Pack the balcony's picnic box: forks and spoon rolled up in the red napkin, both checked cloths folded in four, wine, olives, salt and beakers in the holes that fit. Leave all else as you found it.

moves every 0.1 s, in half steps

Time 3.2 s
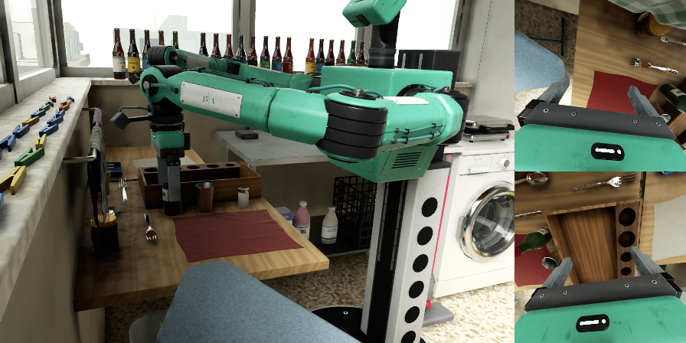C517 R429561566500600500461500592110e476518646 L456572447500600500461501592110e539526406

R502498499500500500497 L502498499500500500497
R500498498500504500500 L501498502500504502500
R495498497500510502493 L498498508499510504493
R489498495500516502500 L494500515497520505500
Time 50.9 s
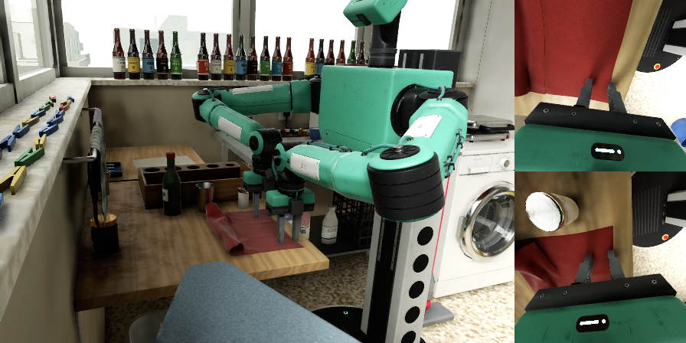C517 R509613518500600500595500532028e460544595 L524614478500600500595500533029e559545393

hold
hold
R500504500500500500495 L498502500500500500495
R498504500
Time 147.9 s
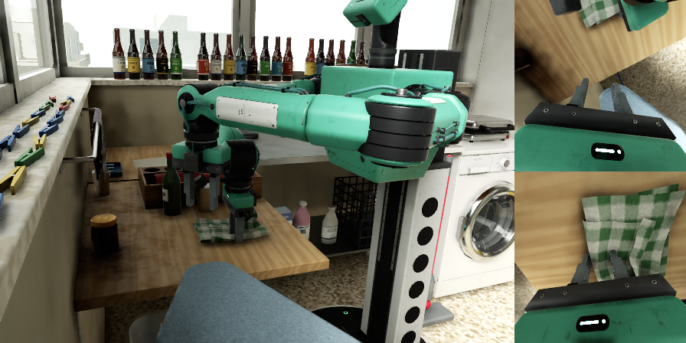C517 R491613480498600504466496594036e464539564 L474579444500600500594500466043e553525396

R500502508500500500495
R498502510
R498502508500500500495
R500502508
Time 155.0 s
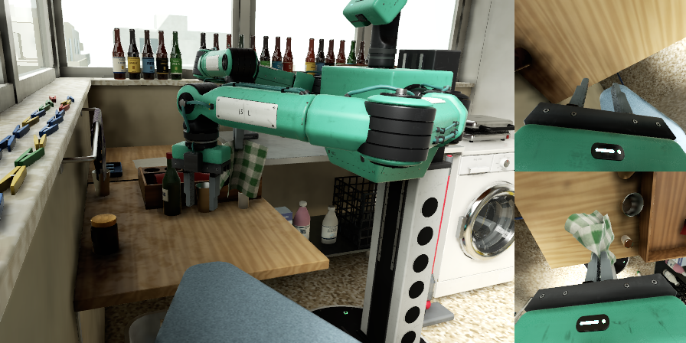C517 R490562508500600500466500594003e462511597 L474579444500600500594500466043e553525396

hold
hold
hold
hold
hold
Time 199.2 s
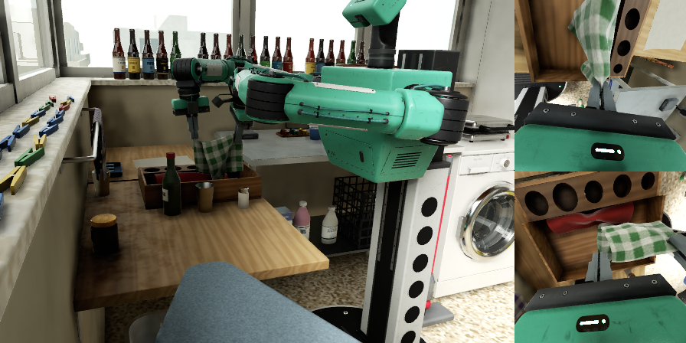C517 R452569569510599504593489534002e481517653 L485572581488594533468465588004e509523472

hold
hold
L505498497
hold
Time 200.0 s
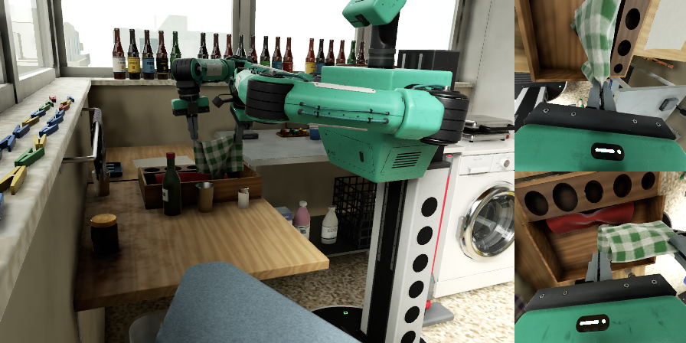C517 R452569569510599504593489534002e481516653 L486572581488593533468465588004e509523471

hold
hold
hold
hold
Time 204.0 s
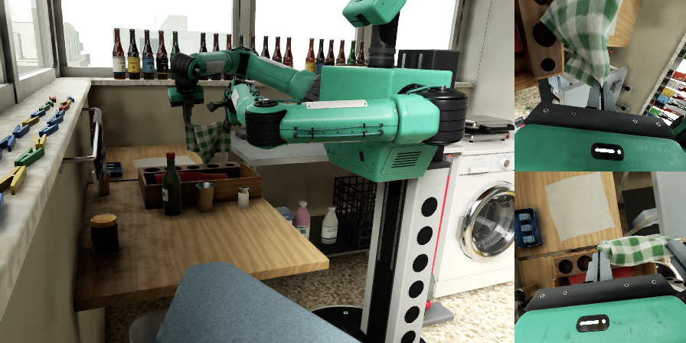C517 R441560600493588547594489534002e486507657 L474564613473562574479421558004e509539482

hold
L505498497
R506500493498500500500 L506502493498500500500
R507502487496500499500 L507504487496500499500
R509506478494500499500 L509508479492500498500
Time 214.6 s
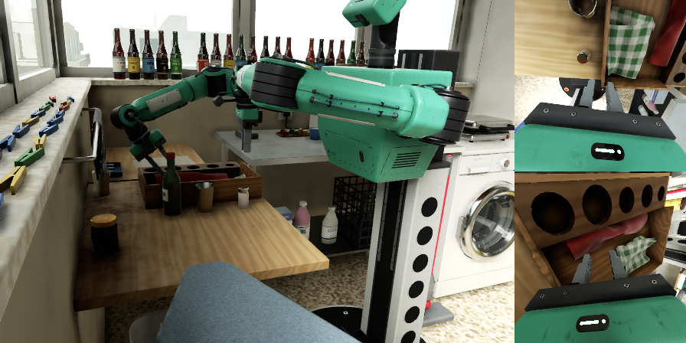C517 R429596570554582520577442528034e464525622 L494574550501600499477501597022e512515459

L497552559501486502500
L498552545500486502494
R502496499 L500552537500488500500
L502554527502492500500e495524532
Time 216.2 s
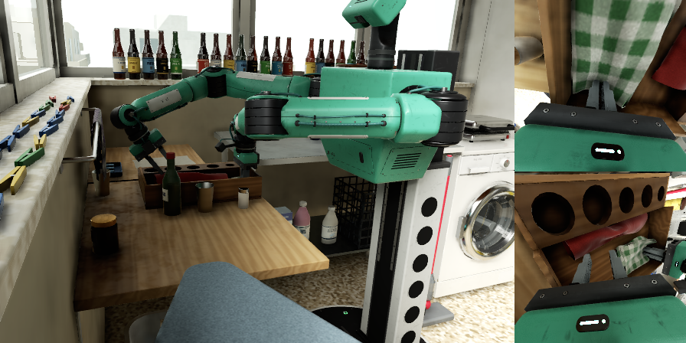C517 R429596570554582520577442528034e464525622 L493610565500600500466500594007e508535476

hold
hold
L502498500500500500513
hold
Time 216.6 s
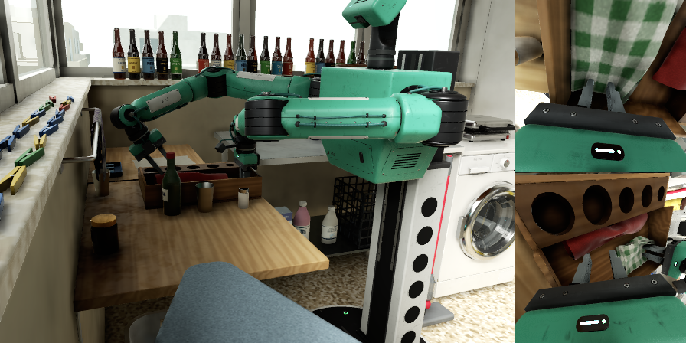C517 R429596570554582520577442528034e464525622 L493611565500600500466500594028e508535476

L502498500500500500514
L501498502
L501498504500500500515
L499498506
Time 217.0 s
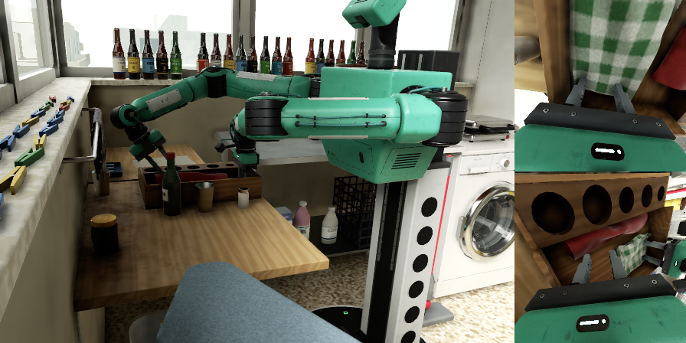C517 R429596570554582520577442528034e464525622 L493611566500600500466500594057e508535476

L499498506500500502514
L498498510
L499500512500500500514
L499500514
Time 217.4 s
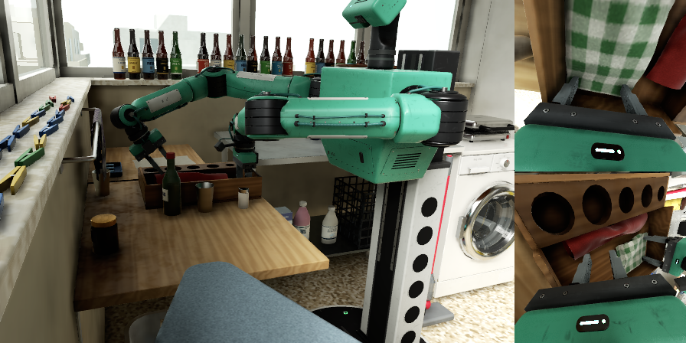C517 R429596570554582520577442528034e464525622 L492610568500600500466500594084e508535479

L497502512
L498500508
hold
hold
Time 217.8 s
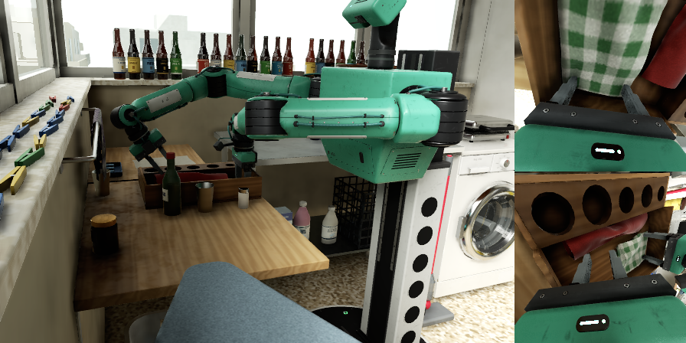C517 R429596570554582520577442528034e464525622 L491610570500600500466500594084e508536480

hold
L502496500
L502488500500500500497
L502478500e500484500
L500470498500500500495
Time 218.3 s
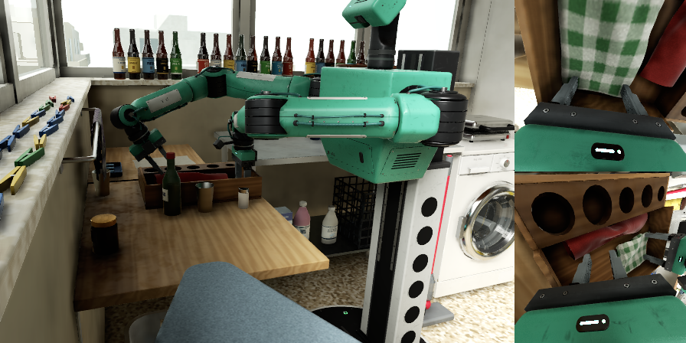C517 R429596570554582520577442528034e464525622 L491608570500600500466500594081e508534480

L499466498
L495464495500500500495
L484456488
L473452482500500500495
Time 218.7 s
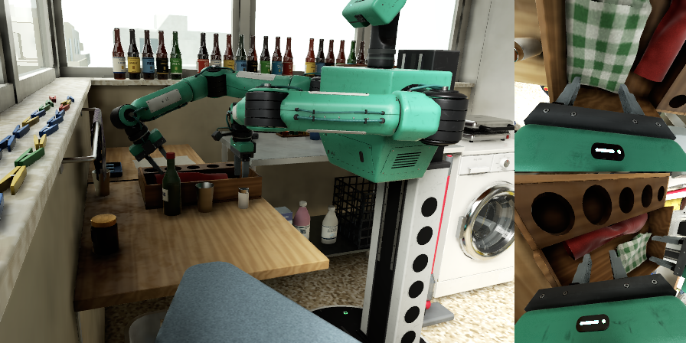C517 R429596570554582520577442528034e464525622 L489601569500600500466500594071e508530479

L465458475
L461466474500500500495
L457478474
L457486474500500502495e500494492
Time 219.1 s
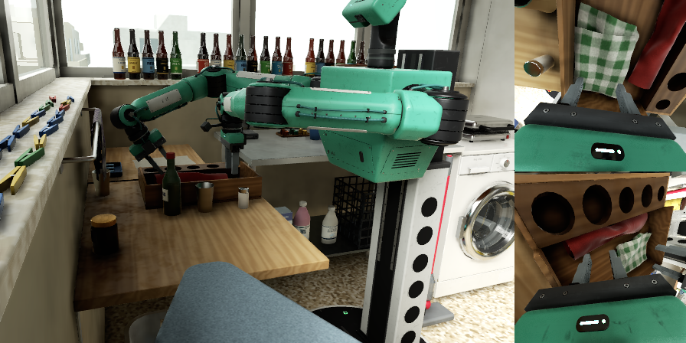C517 R429596570554582520577442528034e464525622 L481594564501600500466500594061e508527476

L462492477e501494494
Re497504493 L471496483500500502495
L486498491
L497496497500500500495
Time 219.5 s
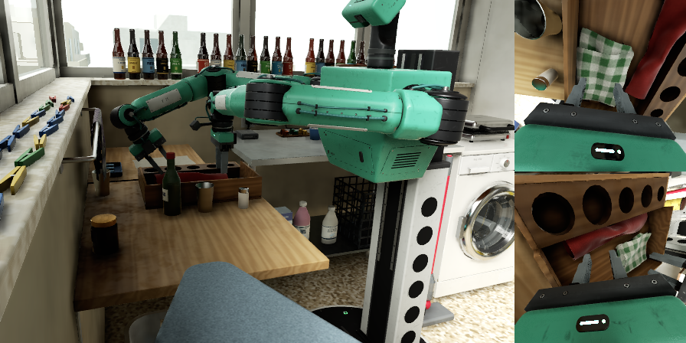C517 R429596570554582520577442528034e464524622 L474593561500600500466500594051e509525475

hold
L504498499500500500495
L502498499
L502498499502500500495
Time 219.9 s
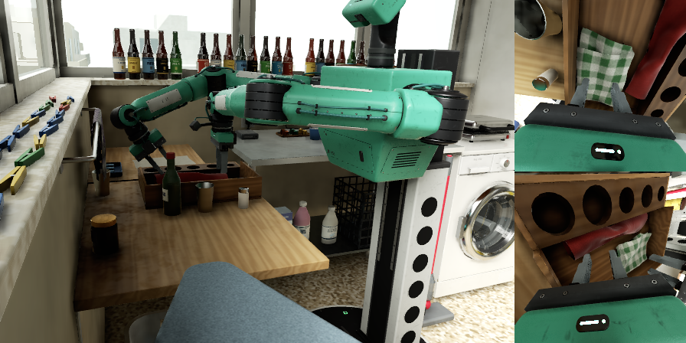C517 R429596570554582520577442528034e464525622 L474593560500600500466500594041e509525475

hold
L502498499500500500495
hold
L504498499500500500495
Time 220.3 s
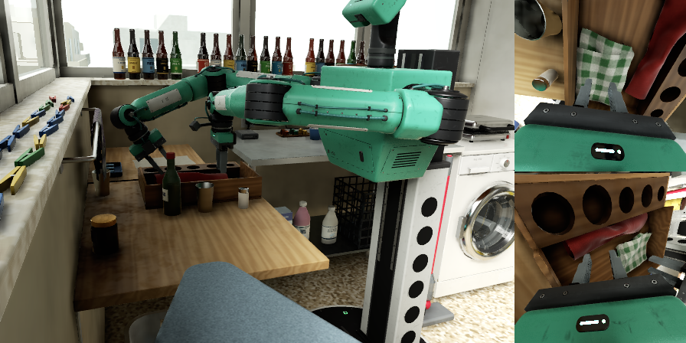C517 R429596570554582520577442528034e464525622 L474593560500600500466500594031e509526475

hold
L502498499500500500495
hold
L502498500500500500495
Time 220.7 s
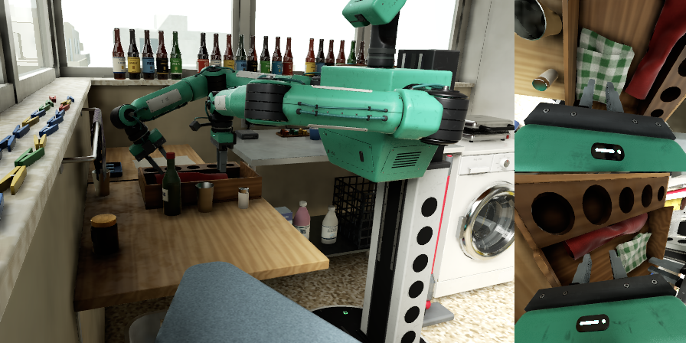C517 R429596570554582520577442528034e464525622 L474593560500600500466500594021e509526475

hold
R504494501500500502500 L504494499500502502500
R503486503496500507500 L503484497499508504500
R501472504494500515500 L502468492497514505508
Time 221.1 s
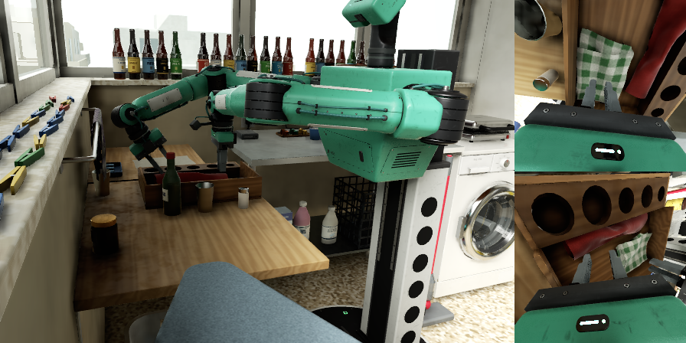C517 R429595570552583519578444528034e464524623 L474592560499600500468500595016e509525474

R498458508492500525500 L499452487496524507500
R496448509488500532503 L495440485493530511507
R493444511488500534500 L492436482493534511500
R491444510488500532500 L490436481493534511505
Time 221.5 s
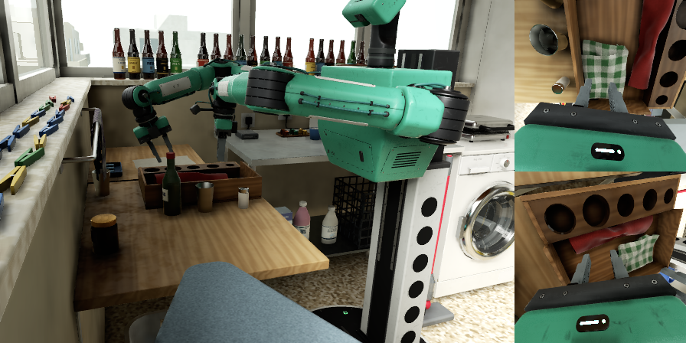C517 R428586572534593513587464532037e469518635 L473581558493600497488502599032e509518473

R490446508488500532500 L487440478491534510500
R488446506489500530500 L485440476491532512500
R487446505489500528500 L482440473489532512500
R483446504489500528503e522480530 L477438468485530511503
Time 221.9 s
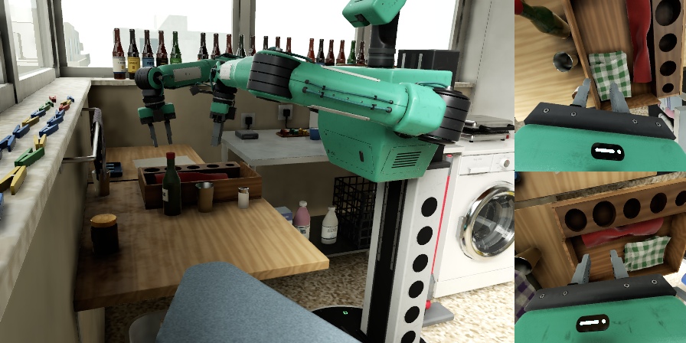C517 R425575574513599505593486534037e475514645 L469569553483598493511509599037e511510469

R479446503491500529500 L469436466485530513500
R475444500492502527500 L463436463485530513500e512458491
R474444498490500526500 L458440459485530513500e513462489
R470444497490500526500 L454442459485530513503e513466489
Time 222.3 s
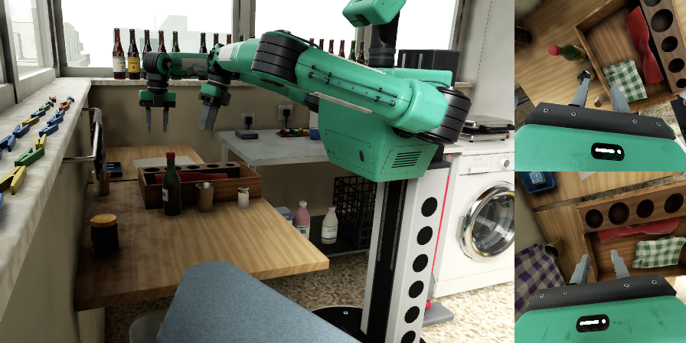C517 R419564574493600497594507534040e479510650 L461556545473595487531522593040e514501467

R468448497492500527500 L452446460485532513500
R466452494492500527504 L447450461485530513500
R467454492489500528500 L445458463485530513500
R469458493489500528500 L445466465485530511500
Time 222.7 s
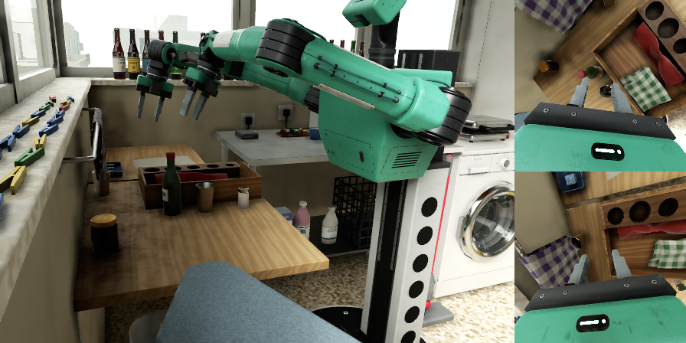C517 R412554573474596491590528533044e482509653 L450546537461591484548535581043e516496464

R469460491490500526500 L442474466483530510500
R470462489492500525500 L436480465481528512500e501494502
R468462488493500523500 L431484461479526512500e500494510
R466464488493500523500 L425484460477524511500
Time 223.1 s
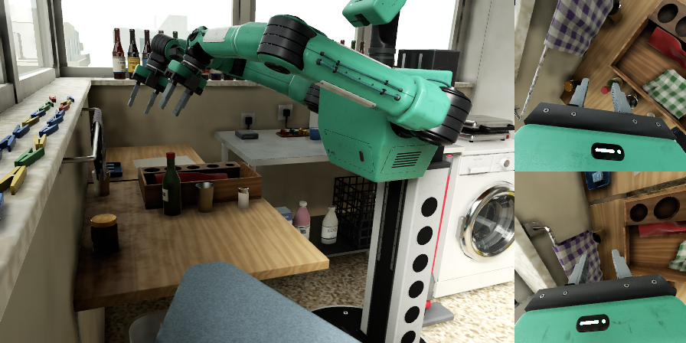C517 R405547571457589485584545531044e483509654 L436542530451585481560548563043e516495464

R464466486491500522500 L421486459477524511500
R462468485491500522500 L419488461477526511500
R462472485492500525500 L421490461477526511500
R461474483492500525500e496498493 L424490464476526513500e494514519
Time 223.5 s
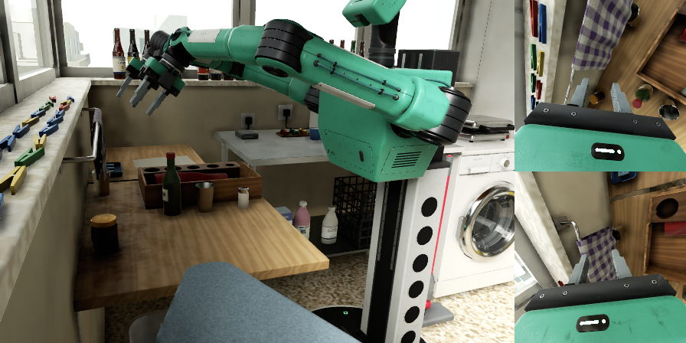C517 R396541568443580479575560527044e483509654 L418539522442578477566562542043e515497467

R463480483493500523500 L433492470479524512500e494512519
R463488483494502519500 L442496474481520510500
R462506485 L452508479
R464518486499500504500 L461520483497504503500
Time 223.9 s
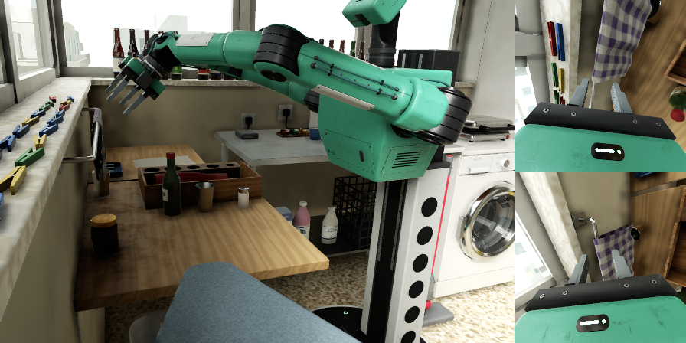C517 R388539565434571476567570524044e481509651 L405539516434571476567570525043e514500470

R472522487 L472522487
R482516490 L485516492
R493506496 L497508497
L502500499
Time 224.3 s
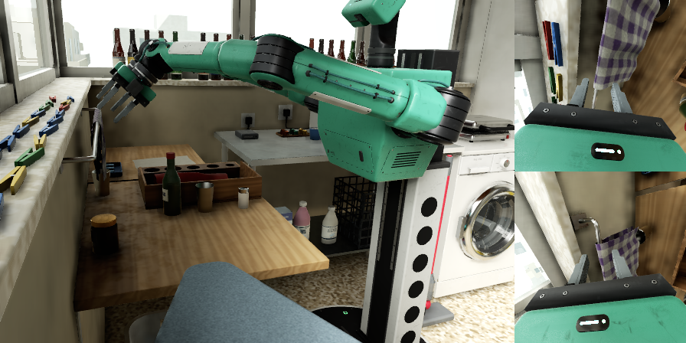C517 R382543563434571476567570524044e478510648 L400543515434571476567571524043e512504472

hold
hold
hold
R503500497500500500497 L503498497
R499504496 L495502495
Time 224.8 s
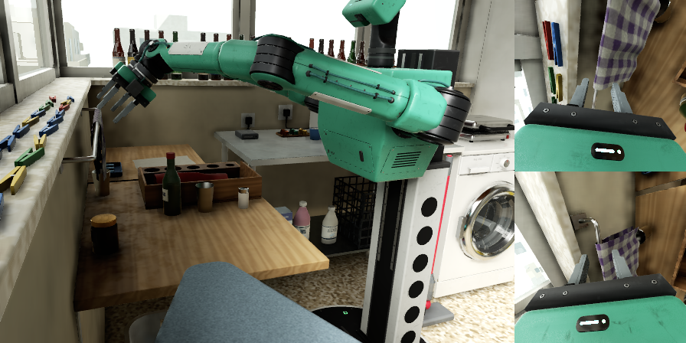C517 R382543563434571476567571524040e478510648 L400543515434571476566571524043e512504472

R491510494 L487506493500500500497
R483518492 L481516492
R479524491500500500497 L478522491500500500497
R479524491 L478524489
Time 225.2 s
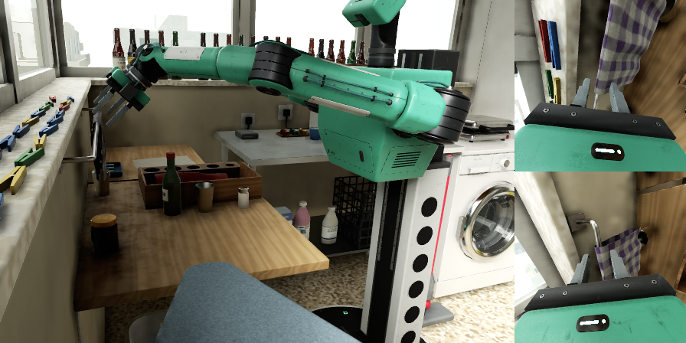C517 R379547562434571476567570524038e476511646 L396547513434571476567570524037e511508475

R479520491 L482522490
R486514491 L487516493
R491510494 L493510494
L499504496
